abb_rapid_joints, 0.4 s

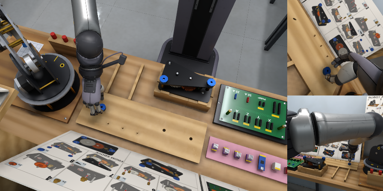R joints 99 48 54 79 -96 -28 28, 617 -237 48, 0 0 -100, 98 19 0, 30, tips 13 18 104, 20 61 105, 5 61 105, -8 34 56. Torso joints 728. Base. Camera 809 -19 661, -39 -14 -91, -31 95 -2
MoveAbsJ [99.4,48.5,53.5,78.8,-95.9,-27.7,28.4], vmax, fine, tool0;
g_MoveTo 30.2;
Set_thumb [12.6,17.9,104.3];
Set_index [19.6,60.7,105.4];
Set_middle [5.2,60.8,105.3];
Set_ring [-8.1,33.9,55.8];
Set_torso [727.8];
Set_base [0.0,0.0,0.0];

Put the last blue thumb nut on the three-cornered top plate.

MoveAbsJ [98.4,48.0,53.3,78.1,-96.2,-26.7,28.6], vmax, fine, tool0;
g_MoveTo 30.1;
Set_thumb [12.8,17.9,104.4];
Set_index [19.8,60.5,105.4];
Set_middle [5.2,61.0,105.0];
Set_ring [-8.1,34.0,56.1];
Set_base [0.2,0.0,0.0];
